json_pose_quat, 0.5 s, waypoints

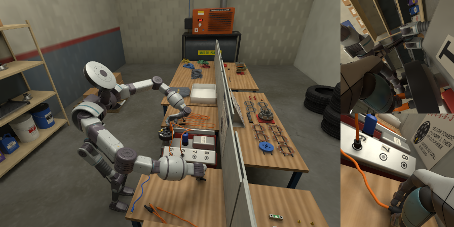R 879 -236 34, -1 5 -100, 37 93 4, 15, tips 21 37 153, 34 73 155, 9 73 154. L 582 204 164, -4 -98 -17, 98 0 -18, 4, tips 18 -47 152, 37 -69 155, 8 -73 157. Base. Camera 875 -1159 1148, -18 84 -52, 98 18 -4
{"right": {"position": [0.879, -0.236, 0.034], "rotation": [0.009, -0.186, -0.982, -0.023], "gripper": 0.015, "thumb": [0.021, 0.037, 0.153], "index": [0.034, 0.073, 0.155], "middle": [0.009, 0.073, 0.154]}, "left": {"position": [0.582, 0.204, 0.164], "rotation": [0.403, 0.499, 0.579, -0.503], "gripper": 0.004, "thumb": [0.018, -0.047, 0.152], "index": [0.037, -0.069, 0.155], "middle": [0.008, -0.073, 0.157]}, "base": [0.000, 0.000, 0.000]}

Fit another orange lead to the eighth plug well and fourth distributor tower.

{"right": {"position": [0.838, -0.256, 0.035], "rotation": [0.002, -0.363, -0.932, -0.027], "gripper": 0.001, "thumb": [0.024, 0.064, 0.144], "index": [0.032, 0.060, 0.150], "middle": [0.008, 0.062, 0.149]}, "left": {"position": [0.583, 0.205, 0.162], "rotation": [0.405, 0.500, 0.579, -0.501], "gripper": 0.000, "thumb": [0.029, -0.093, 0.126], "index": [0.028, -0.043, 0.142], "middle": [0.007, -0.044, 0.140]}}
